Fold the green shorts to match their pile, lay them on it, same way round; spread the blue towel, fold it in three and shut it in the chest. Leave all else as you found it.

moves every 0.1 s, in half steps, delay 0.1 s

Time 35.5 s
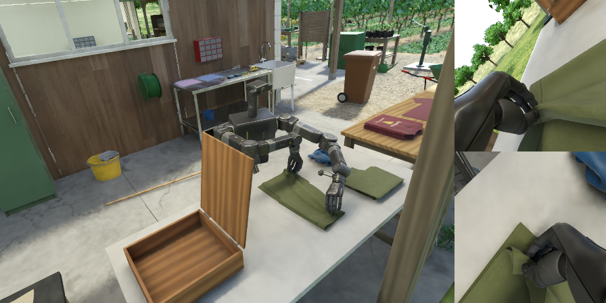C528 R578735614458584465564555554013t515533624i521561626m504561626r487565623l471565610e515676582 L610736518487590458555542572015t515467624i521436625m504438625r487438623l471434610e640699631

Rt500494501i500506500m500506500l501504499 Lt500506500i500497500m500495500r500495499l501496499
Rt500499500i500501500 Lt500501500m500498500
Lt500498500r500499500
Ri500499500
hold
hold
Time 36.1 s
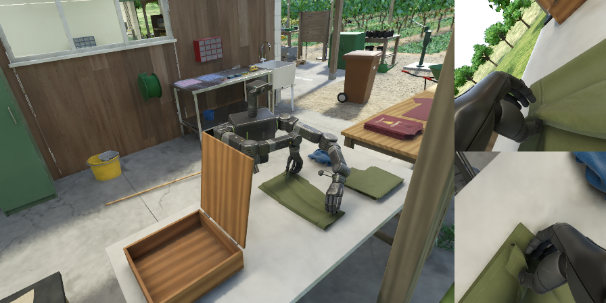C528 R578735614458584465564555554030t515524624i521569625m504569625r487570622l473572609e515676582 L610736518487590458555542572030t515476624i521431625m504431625r487430622l473428609e640699631

R498498501
R505498506503502497500 L505496506503500497500
R512496511505502493500 L512496511505500496500
R517496514508504491500 L519494516508500493500
R519494516508502488500 L520492517508498493500
R520494517510504487500 L521490519509498492500
R520492517511504485500 L523492520510498494500
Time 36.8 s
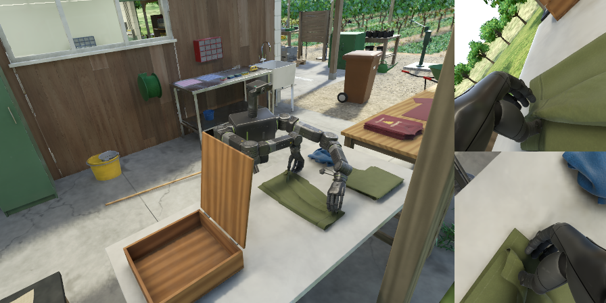C528 R582735616463588470568548555030t515524624i521569625m504569625r487570622l473572609e515678582 L614735521490592462556537574030t515476624i521431625m504431625r487430622l473428609e642696633

R520492517514504485500 L525488520510498494500
R523490517513504484500 L524486522512498492500
R524486519513506484500 L525482523512496492500
R524482522510510484500 L526476525512496492500e513466510
R522476523511510482500 L526472525512494492500
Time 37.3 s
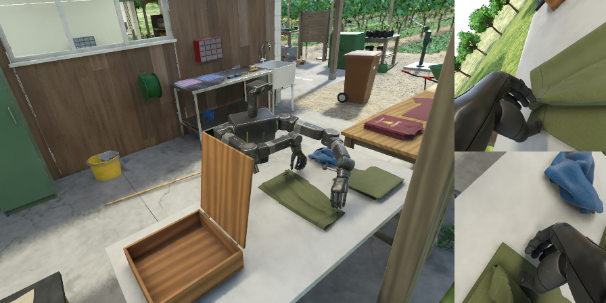C528 R588733621473594480576534556030t515524624i521569625m504569625r487570622l473572609e514681582 L621733526496595470556527578030t515476624i521431625m504431625r487430622l473428609e645690635

R521472521511510482500 L522466523512494492500
R516468515511510482500e488486495 L514466522512494492500
R508466509510512484500e482470492 L505464522509494492500
R501464504508514485500e474466488 L500462518508494493500
R496464501508518485500e474478488 L497464518509494495500
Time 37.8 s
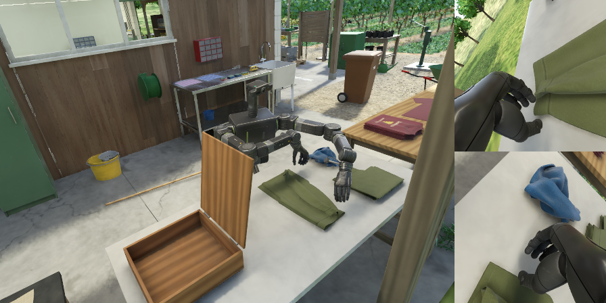C528 R593727625485598490584518551030t515524624i521569625m504569625r487570622l473572609e511678580 L625726531503598478554516583030t515476624i521431625m504431625r487430622l473428609e647682637

R493460501507518486500e471468488 L497460515509494495500
R492458499505518488500e470456489 L496460517507494496500
R489456499505518488500e468456490 L496460517507494496500
R486454499505518488500e469468492 L496458517507494496500
R482452497505518488500 L496456514506494495500
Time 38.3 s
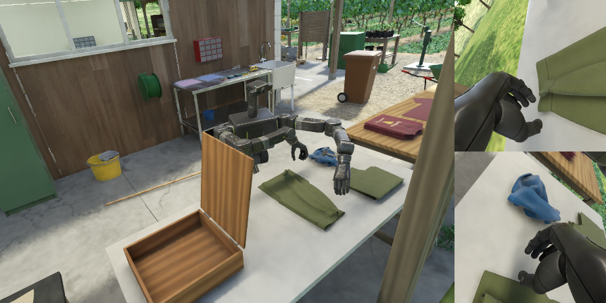C528 R592718625494600497592506539030t515524624i521569625m504569625r487570622l473572609e503669577 L625717535507599485550509586030t515476624i521431625m504431625r487430622l473428609e648675638

R479452497504516489500 L495458512506496495500
R479450497504516489500 L496458511507496496500
R476452497503516492500 L496458511506496498500
R476454497503514492500 L498460510506494498500
R475456495503514492500 L497462508505496496500
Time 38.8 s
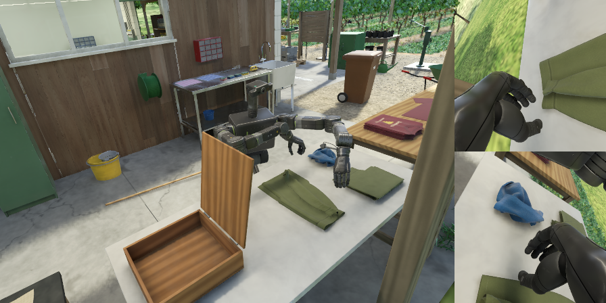C528 R588707624503600500596497526030t515524624i521569625m504569625r487570622l473572609e495664576 L625708538511599491547503588030t515476624i521431625m504431625r487430622l473428609e647670638

R475460495503512492500 L495466507505496496500
R476464497502510493500 L497470505503496497500
R483476499 L497478505
R490488501500502497500
R497498500
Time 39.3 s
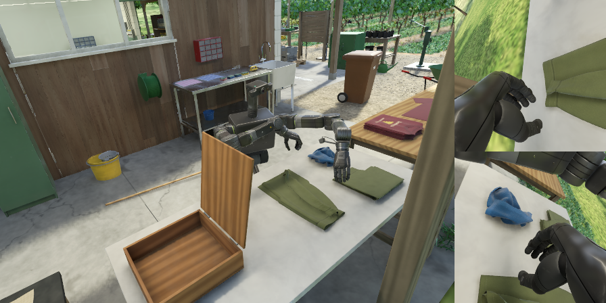C528 R583700623508600501598492519030t515524624i521569625m504569625r487570622l473572609e490662575 L625702539513599494544500590030t515476624i521431625m504431625r487430622l473428609e646667638

hold
hold
R475492487500502500500t500494500i500506500m500506500r500506500l500506500 L486500502502502499500t500506500i500494500m500494500r500494500l500494500
R451486474501506502500t500490500i500510500m500510500r500510500l500509500 L474502504504504499500t500512500i500488500m500489500r500489500l500491500
R432480461501510502500l500508500e424494491 L464506504506506498500t500514500i500486500m500486500r500488500l500486500
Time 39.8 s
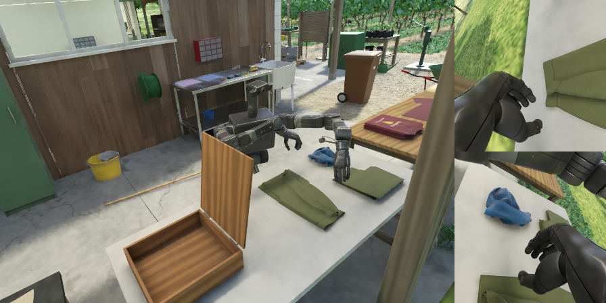C528 R582699621508600501598491518036t515521624i521573625m504573626r487573622l473575609e485662574 L624702539513599494544500590036t515479624i521427625m504427625r487427622l473425609e645667637

R425478456500510503500 L460506505506506498500r500490500
R423476453498510501500l500502500 L461508507506506498500l500495500e490494488
R420476453500512503500 L462508508506508498500m500499500e489490491
R416476451500512503500 L458510510506508498500e488494486
R415476449500514503500 L455512509506508498500
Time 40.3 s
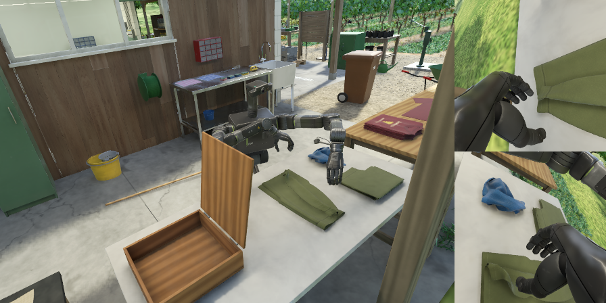C528 R564694611507600501599493509050t515514624i521579625m504579625r487580622l473582609e464661574 L616705541514599498549494587060t515491624i521416625m504416625r487415622l472413609e643665635

R415476447500514503500 L454514511506508498500
R416474448500514503500 L455514512506508498500
R417476450501514504500 L454516513507510496500
R419476451500514503500 L454518513507510496500
R423478453500516503500e422504532 L456518514507510496500
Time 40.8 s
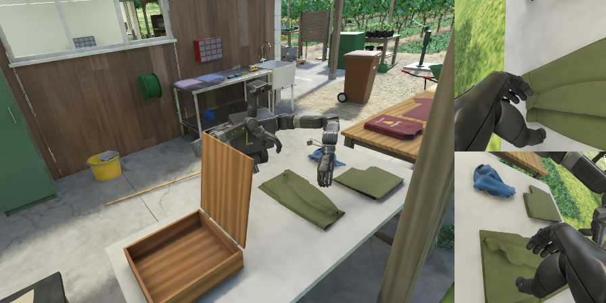C528 R545689598505600501600495498050t515514624i521579625m504579625r487580622l473582609e443664579 L606709543517599502555489583060t515491624i521416625m504416625r487415622l472413609e641666632

R428478456500516503500 L458520515509510498500
R435480461501516504500 L458520515509510498500
R440482464501516504500 L459524517509510498500
R446484467501516504500 L459524517507508496500
R452484472498516504500 L462522517507510496500
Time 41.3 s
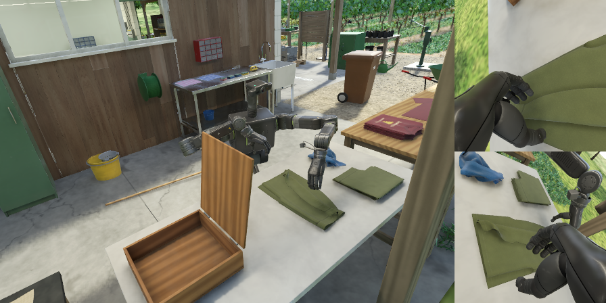C528 R529685588503600501599497485050t515514624i521579625m504579625r487580622l473582609e429665586 L596714546520598507561482577060t515491624i521416625m504416625r487415622l472413609e638667628

R461486479498516504500 L463522518507510496500
R469488482500516503500 L466522519507510496500
R477492485500516503500 L467524520509510495500
R484494490500514503500 L469524522509510495500e484498485
R492496497500512503500 L467524523509510495500
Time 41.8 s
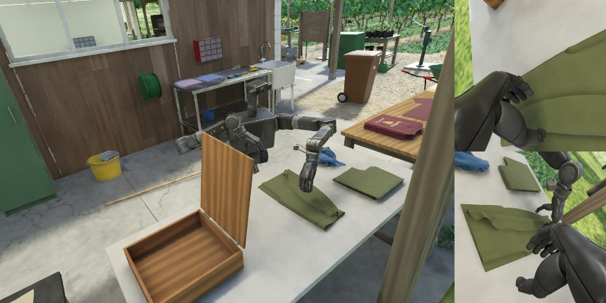C528 R520682583501600500596499472050t515514624i521579625m504579625r487580622l473582609e424665590 L588720550524596512566475571060t515491624i521416625m504416625r487415622l472413609e635668625

R497496500500508503500 L467524526509512495500
L471524525510512494500
L475526524510510494500
L482526518510510494500
L486526515509508495500
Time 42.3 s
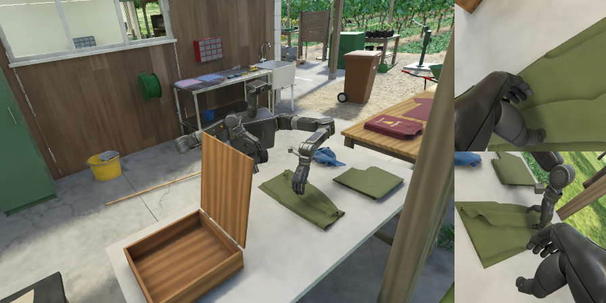C528 R519682582500600500595500468050t515514624i521579625m504579625r487580622l473582609e425664590 L581726556530594517570466562060t515491624i521416625m504416625r487415622l472413609e632669622

L494526508506506498500
L498528504503504497500
L501528502
L500526503
L500514503
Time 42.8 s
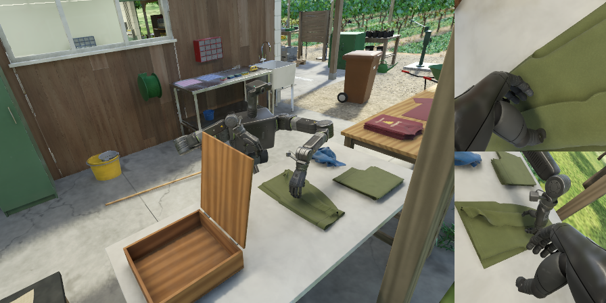C528 R519682582500600500595500468050t515514624i521579625m504579625r487580622l473582609e425664589 L580733557533592520572462558060t515491624i521416625m504416625r487415622l472413609e630673621

hold
L501498502
hold
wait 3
R503498503 L504498502
R504498505
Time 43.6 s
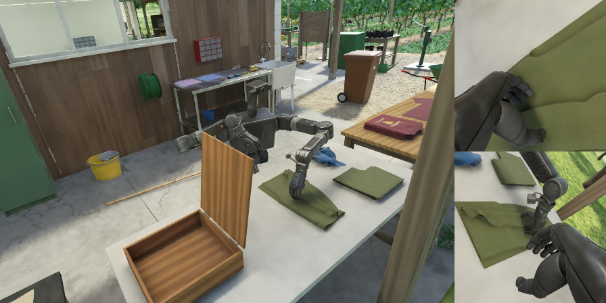C528 R519682582500600500595500468050t515514624i521579625m504579625r487580622l473582609e425664589 L580734557533592520572462558060t515491624i521416625m504416625r487415622l472413609e630673621

hold
hold
hold
L503502500
L506508498
L509510495498498501500
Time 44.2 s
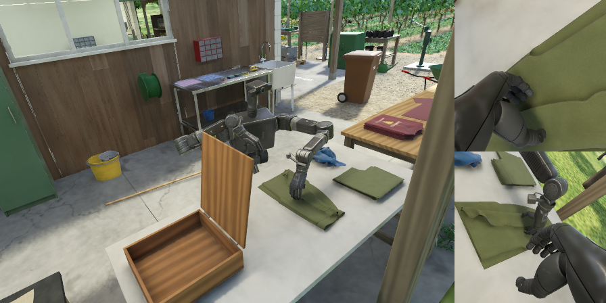C528 R520682583500600500595500468050t515514624i521579625m504579625r487580622l473582609e425664589 L581735557533592520572462558060t515491624i521416625m504416625r487415622l472413609e630674621

L510510497
L513506500
L514504504
R500498503 L516500510
L517500514e512492511
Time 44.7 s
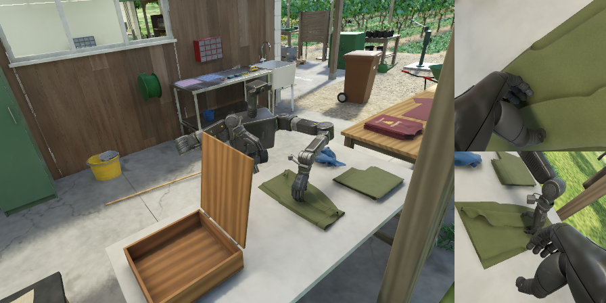C528 R520682583500600500595500468050t515514624i521579625m504579625r487580622l473582609e425664589 L583737556532593519572463559060t515491624i521415625m504416625r487415622l472413609e632675622

L517500517e513492512
L519498516e515498511
Re498496501 L519500516e516502513
L519498513i500501500
L519498513
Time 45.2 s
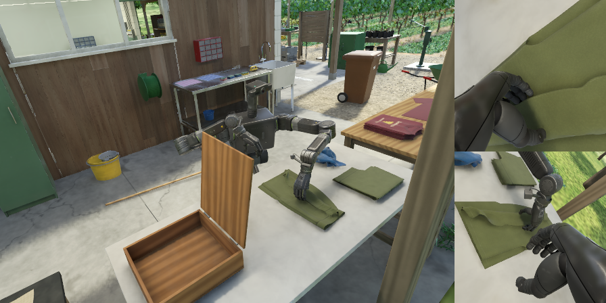C528 R520682583500600500595500468050t515514624i521579625m504579625r487580622l473582609e425664590 L587737559532593519572463559061t515491624i521415625m504416625r487415622l472413609e636674625

L517498514
L517498514i500501501
L519498513
L516498513
L515498511
